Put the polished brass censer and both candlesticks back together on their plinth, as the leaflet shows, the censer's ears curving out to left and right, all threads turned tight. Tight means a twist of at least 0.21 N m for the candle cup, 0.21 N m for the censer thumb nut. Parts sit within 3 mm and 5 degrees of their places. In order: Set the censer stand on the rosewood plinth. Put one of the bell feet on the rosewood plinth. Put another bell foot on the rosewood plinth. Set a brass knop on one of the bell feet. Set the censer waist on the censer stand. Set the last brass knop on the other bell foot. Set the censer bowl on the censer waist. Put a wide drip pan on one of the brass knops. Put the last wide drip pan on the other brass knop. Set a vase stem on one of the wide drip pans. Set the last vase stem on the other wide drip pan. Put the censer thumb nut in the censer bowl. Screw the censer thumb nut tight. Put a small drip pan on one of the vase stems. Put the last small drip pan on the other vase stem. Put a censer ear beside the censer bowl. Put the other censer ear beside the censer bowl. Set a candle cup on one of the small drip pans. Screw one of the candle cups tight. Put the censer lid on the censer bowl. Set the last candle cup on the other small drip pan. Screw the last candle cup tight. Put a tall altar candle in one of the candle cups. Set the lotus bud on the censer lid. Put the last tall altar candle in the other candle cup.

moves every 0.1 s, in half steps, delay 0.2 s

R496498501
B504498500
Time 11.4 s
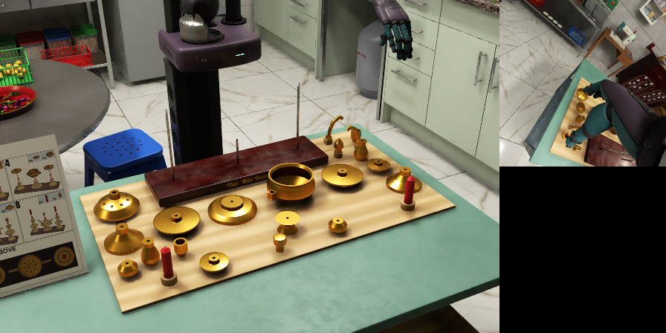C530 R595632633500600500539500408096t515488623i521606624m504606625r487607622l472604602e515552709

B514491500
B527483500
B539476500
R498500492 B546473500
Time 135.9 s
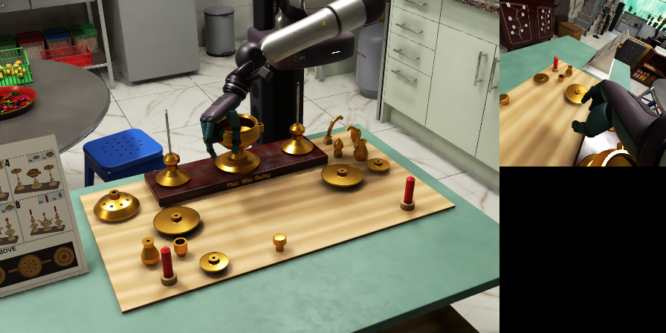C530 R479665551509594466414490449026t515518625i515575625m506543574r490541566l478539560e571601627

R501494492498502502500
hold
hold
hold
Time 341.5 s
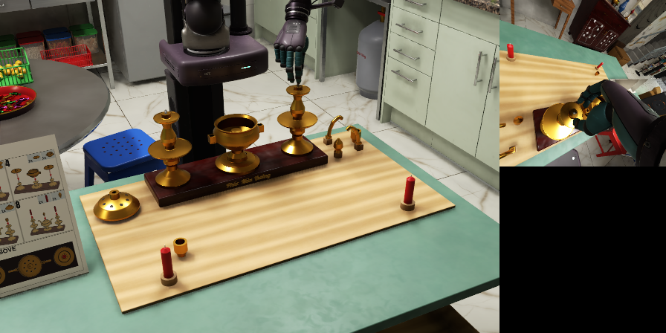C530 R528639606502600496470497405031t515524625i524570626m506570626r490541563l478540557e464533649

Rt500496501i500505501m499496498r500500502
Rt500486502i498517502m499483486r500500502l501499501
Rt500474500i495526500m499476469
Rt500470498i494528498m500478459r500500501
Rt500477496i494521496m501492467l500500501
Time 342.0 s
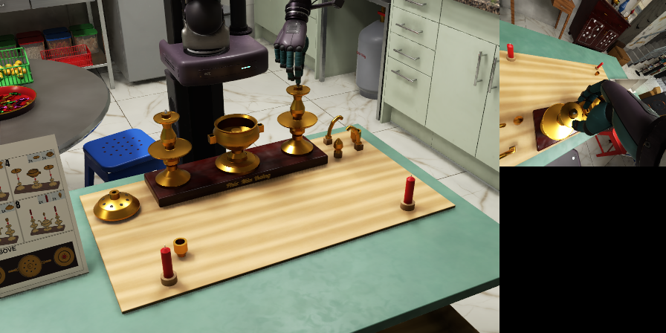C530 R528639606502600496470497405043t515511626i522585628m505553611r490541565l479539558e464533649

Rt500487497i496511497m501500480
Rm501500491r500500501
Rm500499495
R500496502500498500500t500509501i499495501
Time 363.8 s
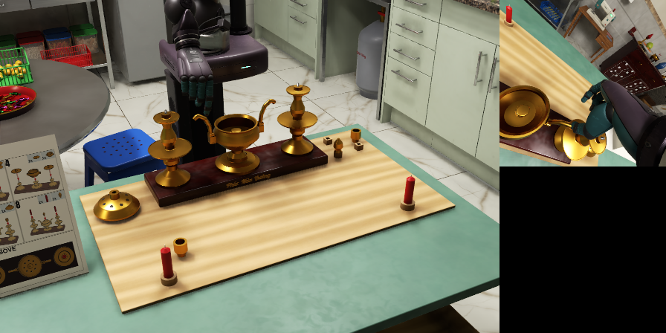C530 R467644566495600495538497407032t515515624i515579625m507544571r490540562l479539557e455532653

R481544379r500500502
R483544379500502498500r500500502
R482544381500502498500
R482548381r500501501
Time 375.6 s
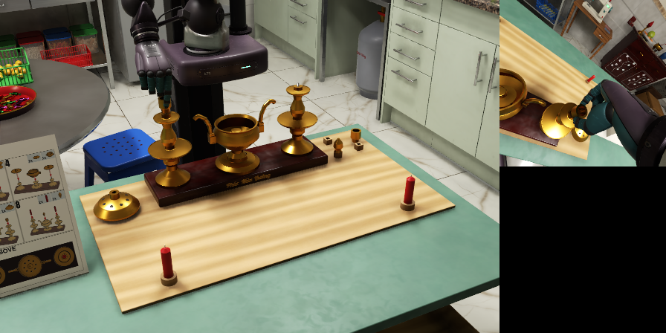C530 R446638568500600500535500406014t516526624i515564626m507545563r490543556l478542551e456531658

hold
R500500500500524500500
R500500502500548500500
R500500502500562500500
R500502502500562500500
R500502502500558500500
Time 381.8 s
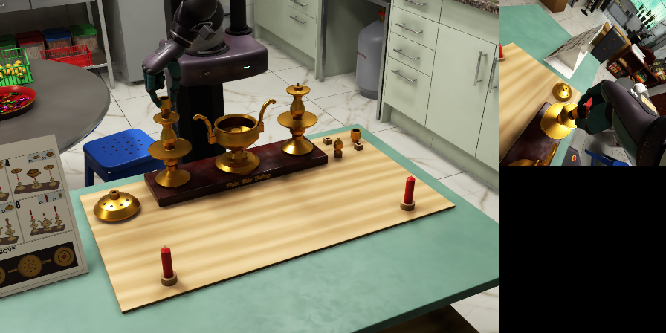C530 R446637568500600500411500455013t514526625i518564626m507545570r490542562l478541556e489536653

Rt498496499i499505500
Rt495497499i503503499
Rt490501500i510500500
Rt485505500i515495500
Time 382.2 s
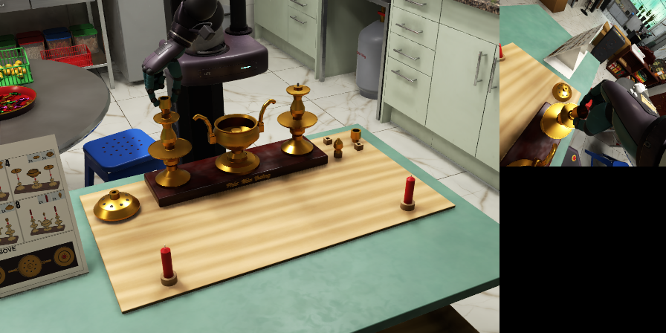C530 R446637568500600500411500455019t514523624i515568626m507545570r490542562l478541556e488536653

Rt485508500i514492500
Rt492509500i507491499
Rt502512500i498489498
Rt510515499i492486496
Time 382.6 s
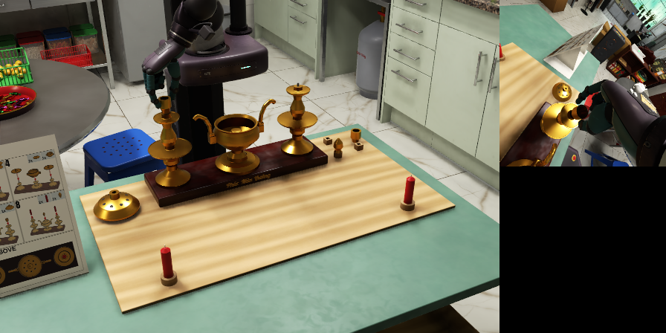C530 R446637568500600500411500455012t498528624i531563626m507545570r490542562l478541556e488536653

Rt512515498i492486496
Rt514509499i494489497
Rt514509499i494489496
Rt514510498i493489495
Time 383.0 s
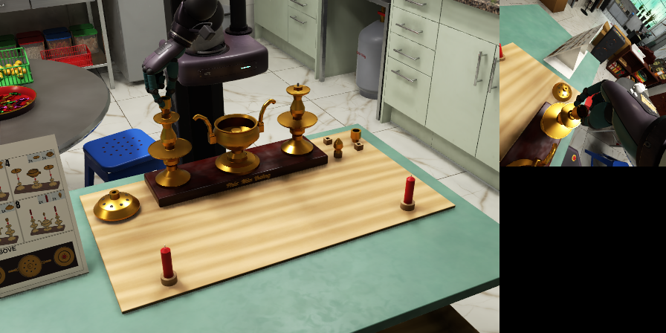C530 R446637568500600500411500455004t499533624i529558626m507545570r490542562l478541556e489536653

Rt514511497
Rt515513496i493489495
Ri493488495
Rt513515495
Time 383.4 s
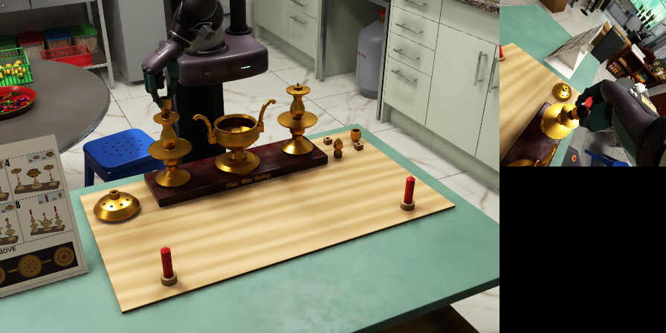C530 R446637568500600500411500455009t504529624i525561626m507545570r490542562l478541556e488536653

Rt511516495i495485495
Rt509517495i498485495
Rt502499500i498502500
Rt499496500i500505500
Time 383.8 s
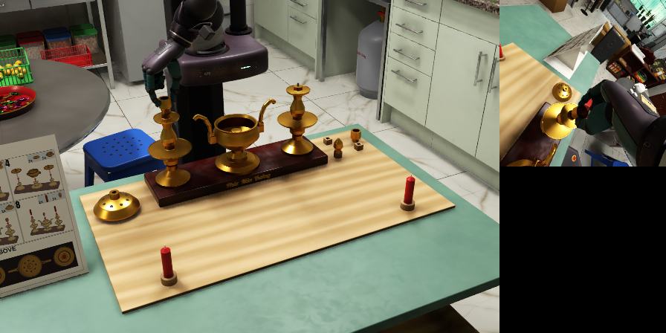C530 R446637568500600500411500455014t514526624i516565626m507545570r490542562l478541556e489536653

Rt497496500i502504500
Rt491499500i507501500
Rt486503500i513497500
Rt484508500i515493500
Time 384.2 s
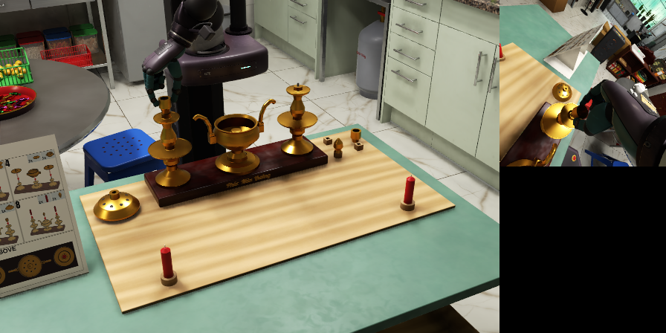C530 R446637568500600500411500455019t514523624i516569626m507545570r490542562l478541556e489536653

Rt489509499i510492499
Rt499511499i502490498
R498500502t508513499i494487497
Rt512514498i491485496
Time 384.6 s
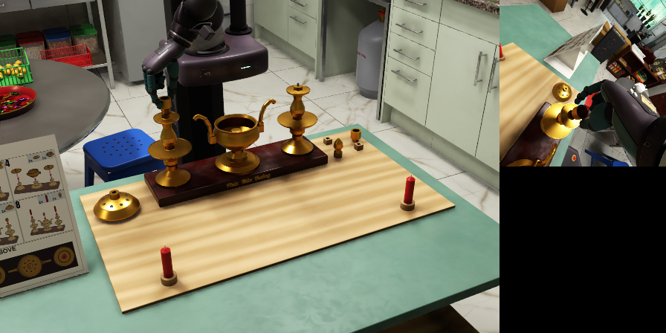C530 R446637568500600500411500455009t497530624i532562626m507545570r490542562l478541556e489536653

Rt514510500i493489497
Rt514509499i494490496
Ri494490496
Rt514511497i494489495
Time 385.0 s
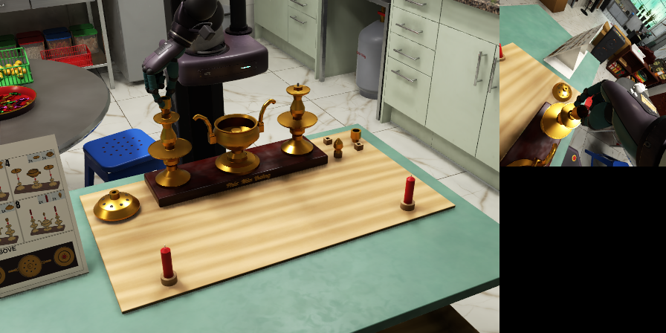C530 R446637568500600500411500455005t500532624i528558626m507545570r490542562l478541556e489536653

Rt514512497i493489495
Rt515513496i494488495
Rt514515496i494487495
Rt513516495i496486495
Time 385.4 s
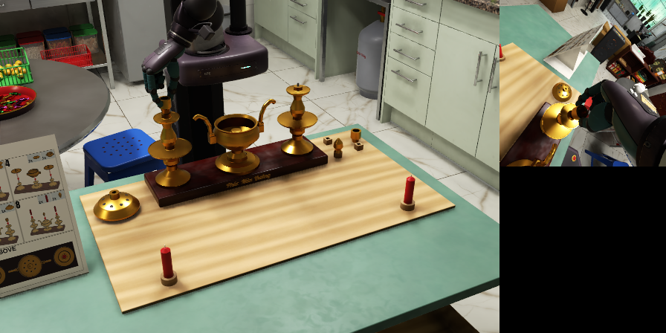C530 R446637568500600500411500455011t505528625i523562626m507545570r490542562l478541556e489536653

hold
Rt503500499i497501500
Rt500497499i498504500
Rt499496500i500504500
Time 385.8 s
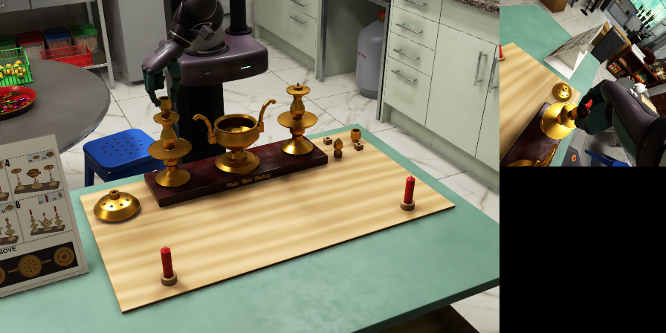C530 R446637568500600500411500455014t514526625i516565626m507545570r490542562l478541556e489536653

Rt495498500i505502500
Rt489501500i511499500
Rt484506500i514494500
Rt486509500i513492500
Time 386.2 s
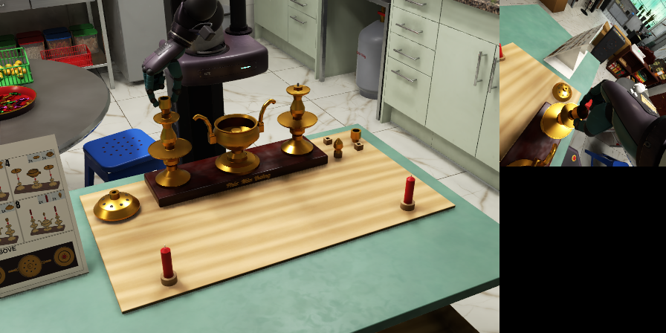C530 R446637568500600500411500455020t512522624i518569626m507545570r490542562l478541556e489536653

Rt494510500i505491499
Rt505513499i497488497
Rt512515498i492485495
Rt514510499
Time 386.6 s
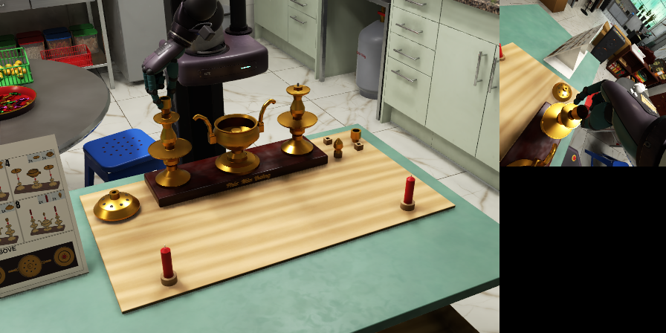C530 R446637568500600500411500455006t497531624i531560626m507545570r490542562l478541556e489536653

Rt514509499i494490497
Ri493490496
Rt514510498
Rt514511497i493489495
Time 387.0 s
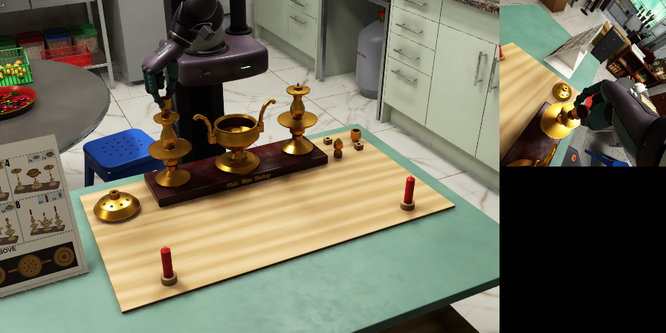C530 R446637568500600500411500455005t501531624i529558626m507545570r490542562l478541556e489536653

Rt514513496i493489495
Rt514514496i493488495
Rt513515495i494487495
Rt512516495
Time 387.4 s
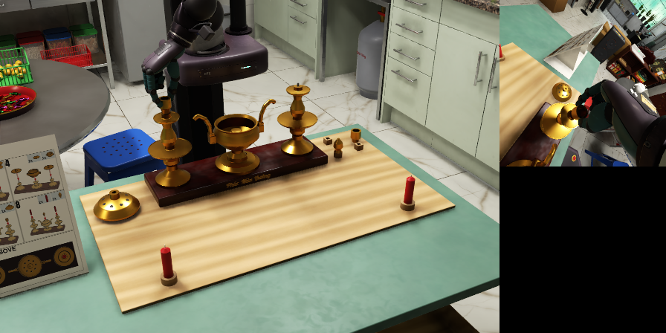C530 R446637568500600500411500455010t505528624i524562626m507545570r490542562l478541556e489536653

Rt505500500i496501500
Rt502498500i498503500
Rt501496500i499505500
Rt498497499i503503499
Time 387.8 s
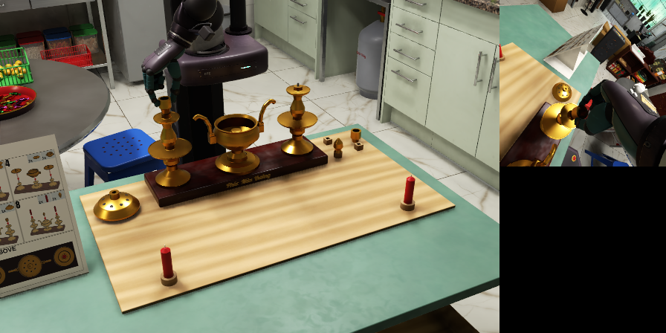C530 R446637568500600500411500455015t513525625i515566626m507545570r490542562l478541556e489536653

Rt492500500i509500500
Rt486505500i514496500
Rt485508500i514492500
Rt491509500i509491500
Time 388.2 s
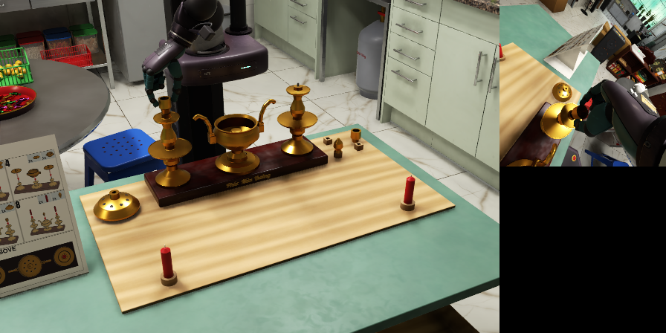C530 R446637568500600500411500455019t509523624i521569626m507545570r490542562l478541556e489536653

Rt501511499i500489498
Rt509514499i493486497
Rt512515498i491485495
Rt513510500i493490497
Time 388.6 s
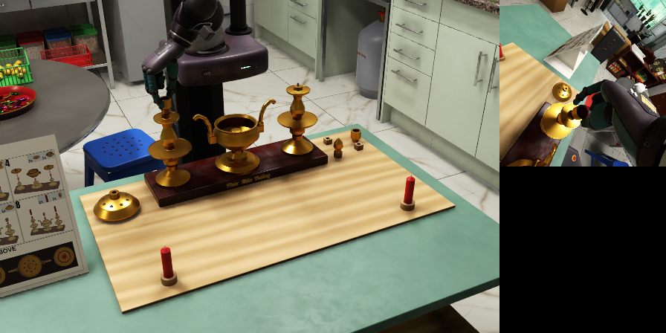C530 R446637568500600500411500455004t498532624i531557625m507545570r490542562l478541556e489536653

Rt514509499i494490496
Ri494490495
Rt514511497i493490495
Rt514513496i493489495
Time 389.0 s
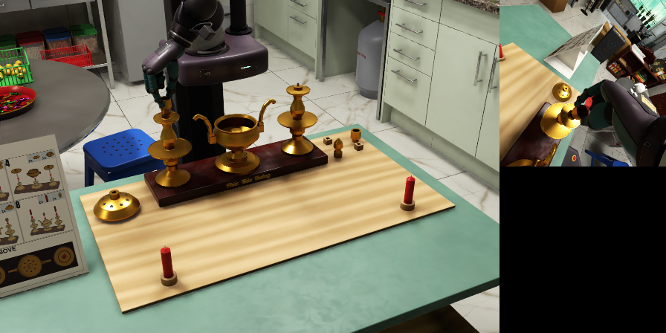C530 R446637568500600500411500455006t501531625i527559626m507545570r490542562l478541556e489536653

Rt514514495i493488495
Rt513515495i495487495
Rt512516495i496486495
hold
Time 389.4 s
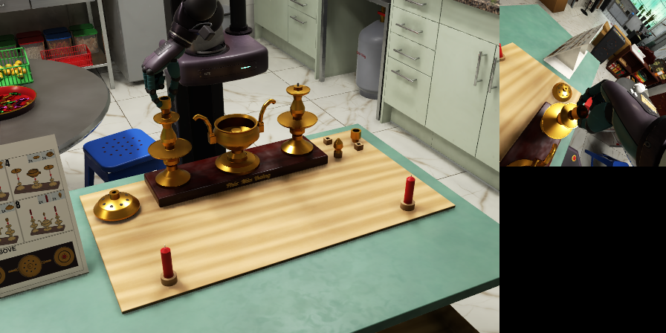C530 R446637568500600500411500455012t508527624i520563626m507545570r490542562l478541556e489536653

Rt502499500i497502500
Rt500496499i499505500
Rt499496499i501505500
Rt494498500i506502500
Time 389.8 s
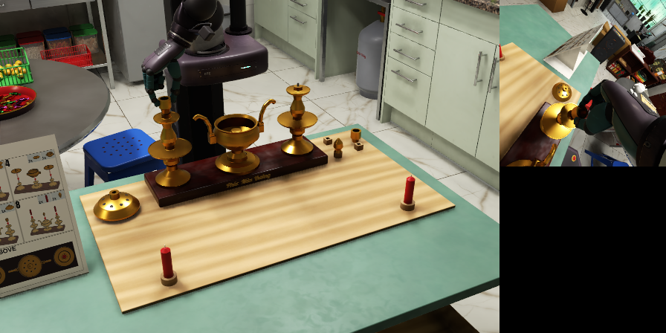C530 R446637568500600500411500455015t514525625i515566626m507545570r490542562l478541556e489536653

Rt488502500i512498500
Rt484507500i515493500
Rt488509500i512491500
Rt496511500i503490499
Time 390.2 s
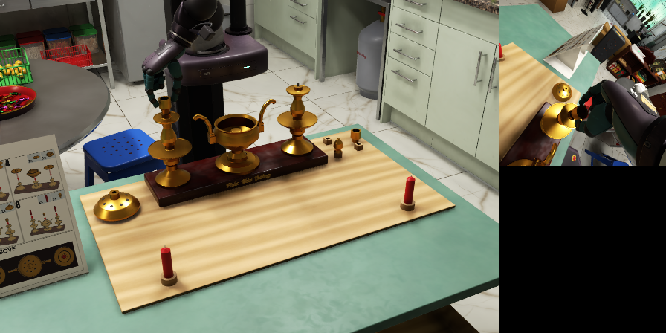C530 R446637568500600500411500455018t506523624i524568626m507545570r490542562l478541556e489536653

Rt506513499i495487497
Rt512515498i491485495
Rt514510499i493489496
Ri494490496
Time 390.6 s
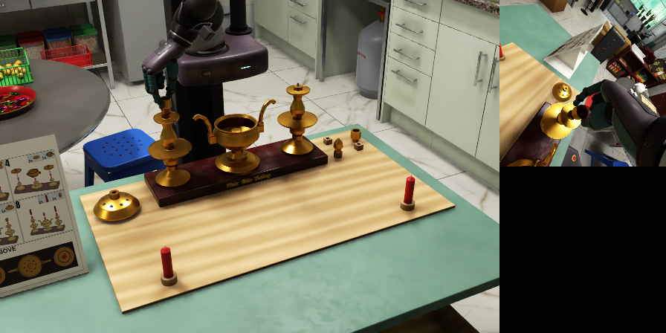C530 R446637568500600500411500455004t498533624i530557625m507545570r490542562l478541556e489536653

Rt514510499i494490496
Rt514511498i494490496
Rt514512497i493489495
Rt514513496i493488495
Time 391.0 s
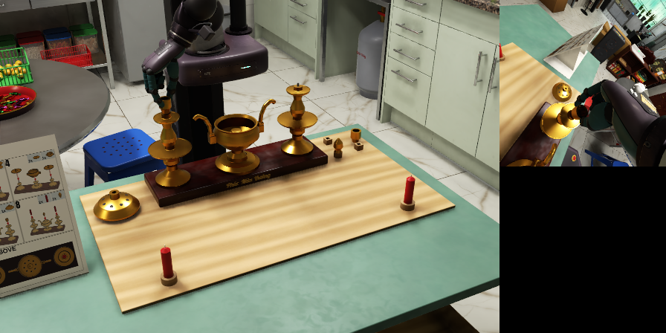C530 R446637568500600500411500455007t502530625i527559626m507545570r490542562l478541556e489536653

Rt514514496i494487495
Rt512516495i495486495
Rt511517495
Rt504500499i497501499
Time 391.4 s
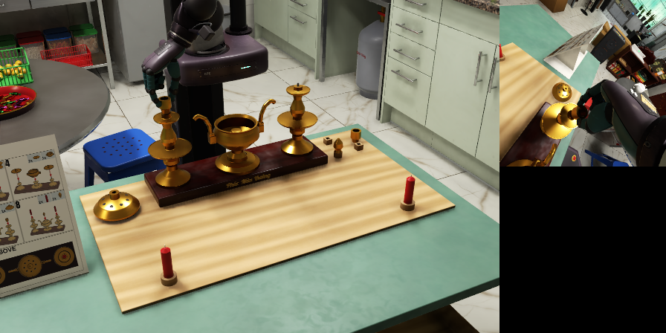C530 R446637568500600500411500455013t509526625i519563626m507545570r490542562l478541556e489536653

Rt501497499i499504500
Rt500496500i500505500
Rt496498500i503503500
Rt490501500i509500500
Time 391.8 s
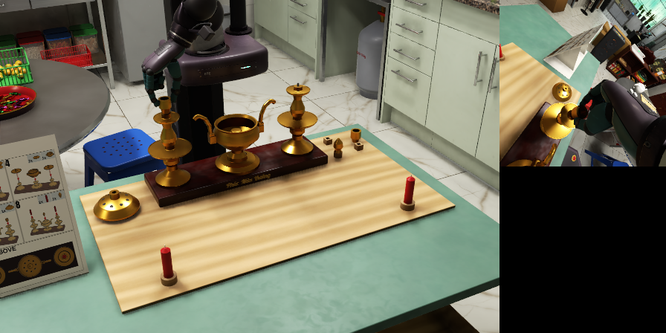C530 R446637568500600500411500455017t514524624i515567626m507545570r490542562l478541556e489536653

Rt485505500i514495500
Rt485508500i514492500
Rt493509500i508491500
Rt503512499i499489498
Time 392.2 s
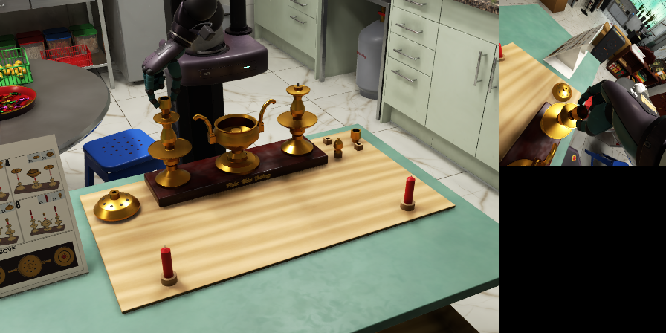C530 R446637568500600500411500455018t505524624i524568626m507545570r490542562l478541556e489536653

Rt511515498i492485496
Rt512515498i491485495
Rt514509499i494490496
Ri494490496
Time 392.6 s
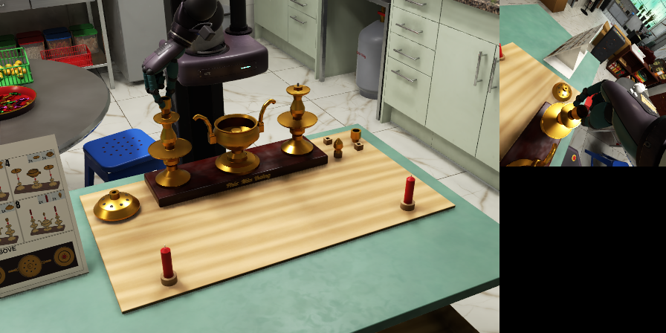C530 R446637568500600500411500455003t498533624i529557626m507545570r490542562l478541556e489536653

Rt515510498i494490495
Rt515511497i493489495
Ri493489495
Rt514514496i493488495
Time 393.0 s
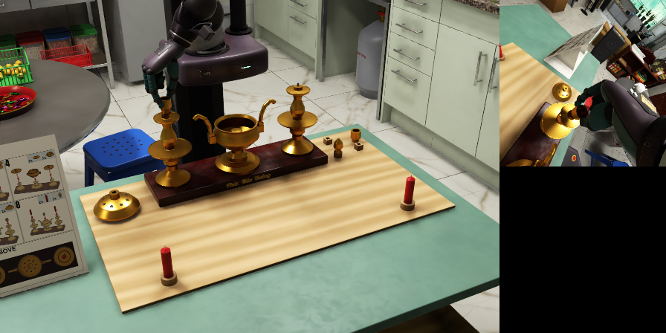C530 R446637568500600500411500455008t502530624i526560626m507545570r490542562l478541556e489536653

Rt513515495
Ri496486495
Rt509517495
Rt502498500i498502500
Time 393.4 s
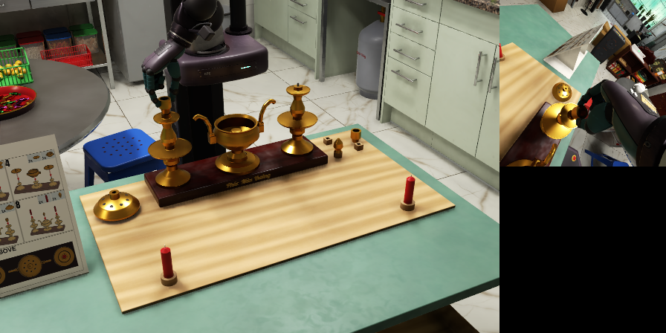C530 R446637568500600500411500455013t511526624i518564626m507545570r490542562l478541556e489536653

Rt501496500i500505500
Rt498496500i502505500
Rt493499500i507502500
Rt487503500i513497500
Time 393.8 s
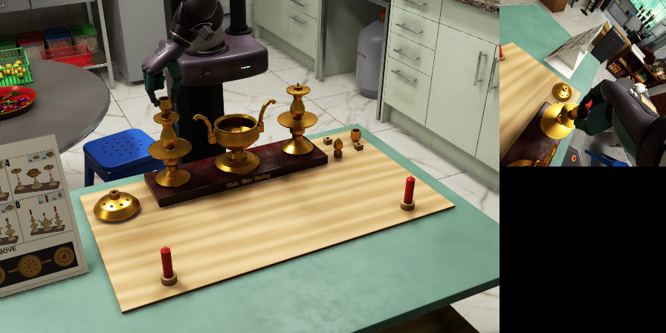C530 R446637568500600500411500455018t514524624i515567626m507545570r490542562l478541556e489536653

Rt484508500i514493500
Rt489509500i510491500
Rt499511500i502490499
Rt508514499i494486497
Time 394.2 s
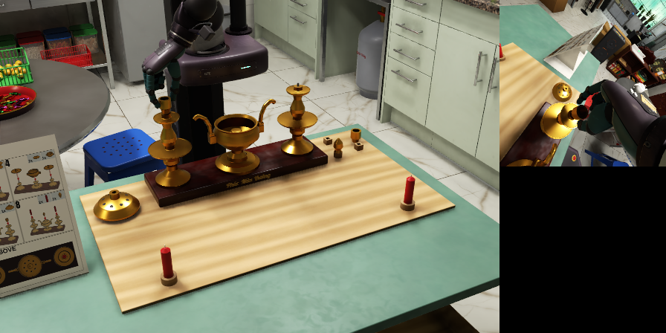C530 R446637568500600500411500455013t499527625i529565626m507545570r490542562l478541556e489536653

Rt513515498i492485495
Rt514510499i493489496
Ri494490496
Rt514510498i494490496
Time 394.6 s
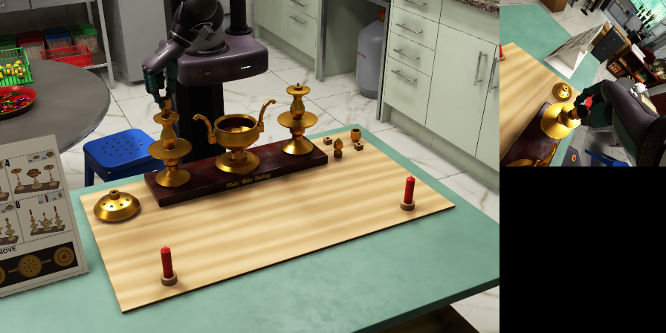C530 R446637568500600500411500455004t499533624i529557626m507545570r490542562l478541556e489536653

Rt514511497i494490495
R498500502t514513496i493489495
Rt514514496i493489495
Rt513515495i494488495
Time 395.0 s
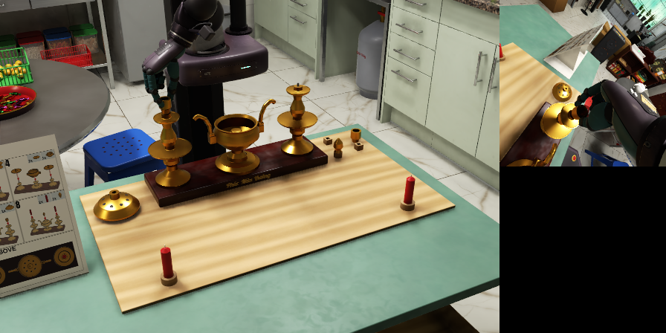C530 R446637568500600500411500455009t504529625i526560626m507545570r490542562l478541556e489536653

Ri495486495
Rt509517495
Rt501500500i496502500
Rt499497499i498505500
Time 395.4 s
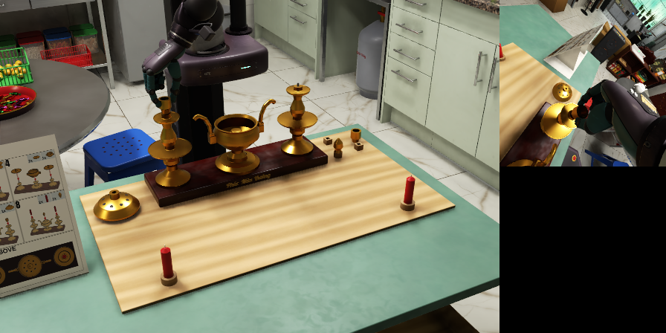C530 R446637568500600500411500455014t514526625i517564626m507545570r490542562l478541556e489536653

Rt498496499i500505500
Rt494498499i505503499
Rt489501500i511499500
Rt484506500i514494500
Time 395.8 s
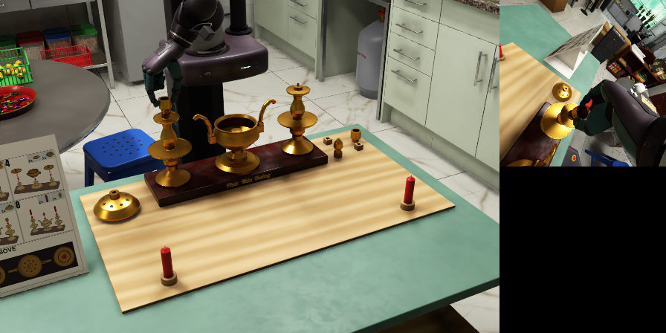C530 R446637568500600500411500455019t514523624i515569626m507545570r490542562l478541556e489536653

Rt486508500i513492500
Rt494510500i505491499
Rt504513500i497488498
Rt512515499i492485496
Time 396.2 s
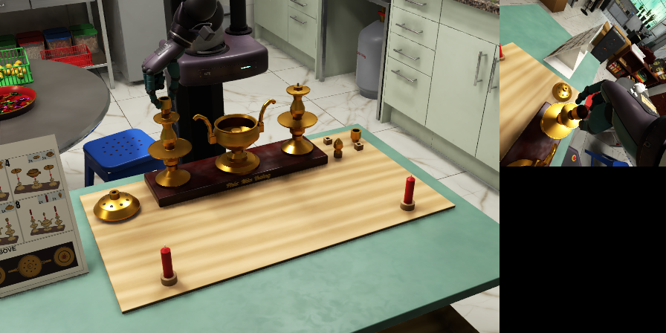C530 R446637568500600500411500455011t497528624i531563626m507545570r490542562l478541556e489536653

Rt514510500
Rt514509499i494489496
Ri494489496
Rt514510497i493489495
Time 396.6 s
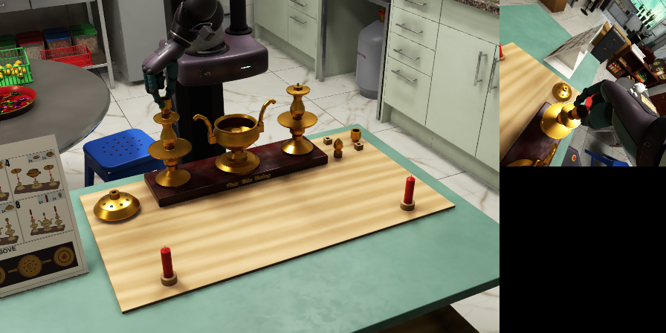C530 R446637568500600500411500455004t500532625i529558626m507545570r490542562l478541556e489536653

Rt514511497i492489495
Rt515512496i492489495
Rt514514496i493488495
Rt514516495i495486495
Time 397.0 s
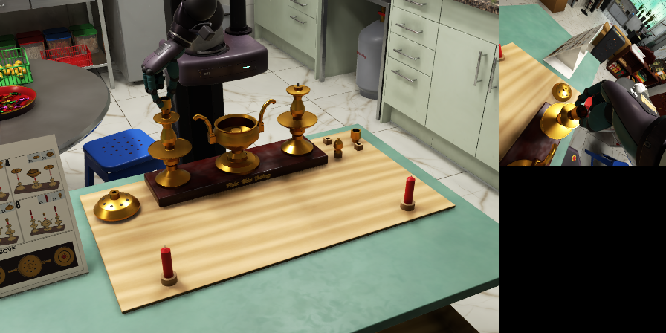C530 R446637568500600500411500455009t503529624i526560626m507545570r490542562l478541556e489536653

Ri497485495
Rt504501500i497501500
Rt502498500i499503500
Rt500496500i499505500
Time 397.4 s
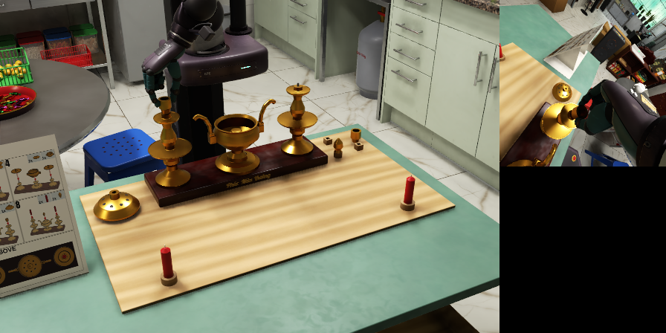C530 R446637568500600500411500455014t513526624i516565626m507545570r490542562l478541556e489536653

Rt498498499i503503499
Rt491500499i508500499
Rt486505500i514496500
Rt485508500i514492500
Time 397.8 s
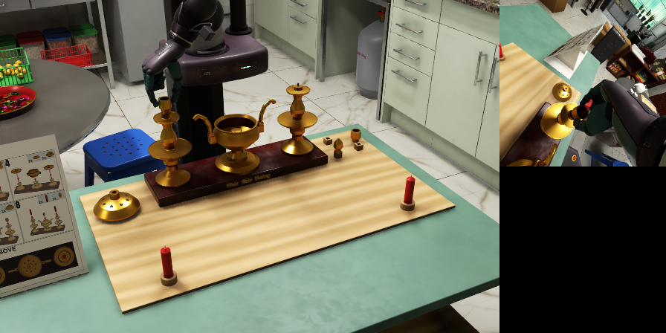C530 R446637568500600500411500455020t513522624i517569626m507545570r490542562l478541556e489536653

Rt491509500i509491500
Rt501511500i500489499
Rt509514499i493486497
Rt512515498i491485495
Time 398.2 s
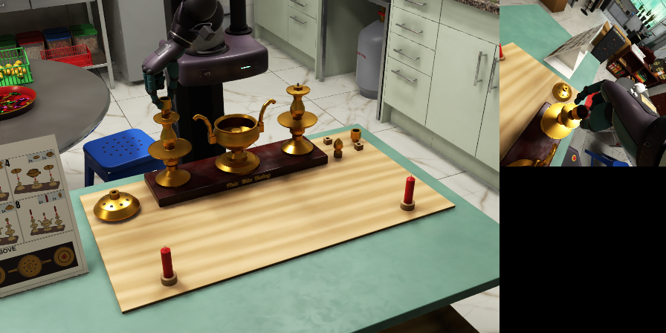C530 R446637568500600500411500455008t497530624i532561626m507545570r490542562l478541556e489536653

Rt513510499i493489496
Rt514509499i494490496
Ri494490495
Rt514511497i493489495
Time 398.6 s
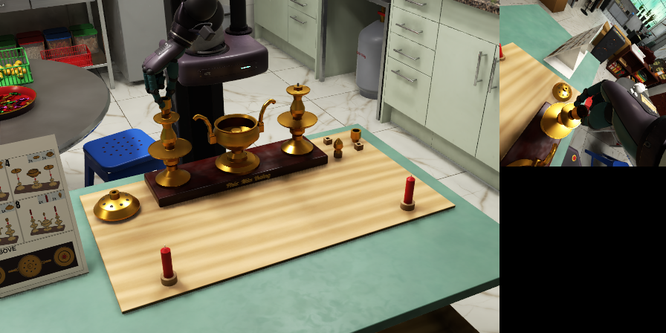C530 R446637568500600500411500455005t500532624i528558626m507545570r490542562l478541556e489536653

Rt514512496i493489495
Rt514513496i493488495
Rt514515496
Rt512516495i496486495
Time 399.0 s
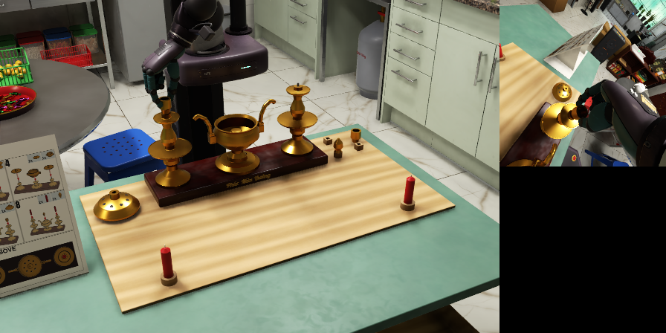C530 R446637568500600500411500455011t505528624i523562626m507545570r490542562l478541556e489536653

Rt510517495
Rt502499499i497502500
Rt500496499i499504500
Rt498496500i501504500
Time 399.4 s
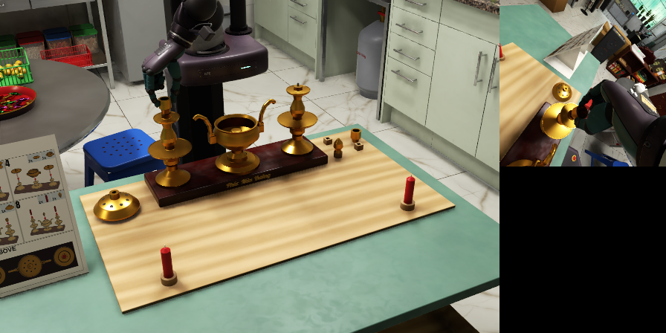C530 R446638568500600500411500455014t515526625i516565626m507545570r490542562l478541556e489536653

Rt493499500i506502500
Rt487503500i511498500
Rt484507500i514494500
Rt488509500i511492500
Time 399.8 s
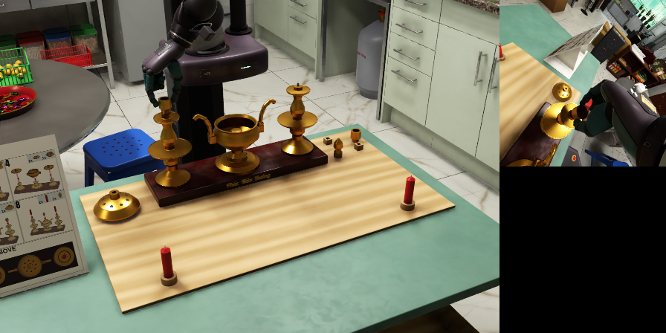C530 R446637568500600500411500455020t513522624i517569626m507545570r490542562l478541556e489536653

Rt497510500i504491499
Rt507513499i496487497
Rt512515498i492485495
Rt514510499i493489496
